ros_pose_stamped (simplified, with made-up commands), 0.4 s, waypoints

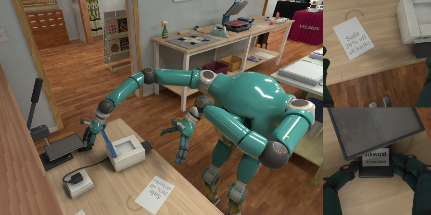R 690 -529 904, 47 -25 -85, -45 -89 1, 55, tips 0 -39 145, 12 33 146, -12 34 146. L 519 -116 1020, 58 -26 -78, -42 -91 -1, 126, tips 0 90 136, 12 -88 138, -12 -88 138. Camera 1009 296 1648, -61 -57 -55, -68 73 0
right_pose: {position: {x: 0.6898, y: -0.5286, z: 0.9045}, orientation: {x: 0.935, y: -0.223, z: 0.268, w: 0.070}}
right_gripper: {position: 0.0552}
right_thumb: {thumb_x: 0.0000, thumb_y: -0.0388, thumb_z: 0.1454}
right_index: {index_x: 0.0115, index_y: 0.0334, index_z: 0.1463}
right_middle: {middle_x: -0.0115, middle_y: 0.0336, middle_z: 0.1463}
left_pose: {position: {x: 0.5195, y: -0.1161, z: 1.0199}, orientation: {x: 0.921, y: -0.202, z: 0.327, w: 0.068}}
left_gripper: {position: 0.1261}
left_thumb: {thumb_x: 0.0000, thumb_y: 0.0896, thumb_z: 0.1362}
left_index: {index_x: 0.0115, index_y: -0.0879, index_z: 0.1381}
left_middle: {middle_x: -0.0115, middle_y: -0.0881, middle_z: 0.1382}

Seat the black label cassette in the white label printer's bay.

right_pose: {position: {x: 0.6636, y: -0.5194, z: 0.9133}, orientation: {x: 0.934, y: -0.227, z: 0.267, w: 0.070}}
right_gripper: {position: 0.0402}
right_thumb: {thumb_x: 0.0000, thumb_y: -0.0292, thumb_z: 0.1445}
right_index: {index_x: 0.0115, index_y: 0.0265, index_z: 0.1453}
right_middle: {middle_x: -0.0115, middle_y: 0.0266, middle_z: 0.1455}
left_pose: {position: {x: 0.5197, y: -0.1161, z: 1.0199}, orientation: {x: 0.920, y: -0.201, z: 0.330, w: 0.066}}
left_thumb: {thumb_x: 0.0000, thumb_y: 0.0909, thumb_z: 0.1354}
left_index: {index_x: 0.0115, index_y: -0.0878, index_z: 0.1382}
left_middle: {middle_x: -0.0115, middle_y: -0.0878, middle_z: 0.1379}
